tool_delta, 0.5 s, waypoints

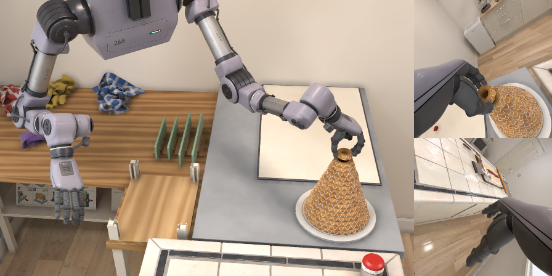R -406 1001 1070, -25 96 -16, 53 0 -85, 96, tips 15 -12 123, 26 105 124, 5 106 125, -16 106 122, -40 102 103. L 393 991 1274, 0 100 0, -99 0 -15, 41, tips 15 -17 124, 23 -73 125, 5 -73 125, -12 -42 56, -28 -39 51. Base. Camera 1253, -2 59 81, 100 3 0

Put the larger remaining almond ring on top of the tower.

R500500500500500500500t500500500i500500500m500500500r500500500 L500500511500500500499t500500500i500499500m500499500r500499500l500499500 B500500500
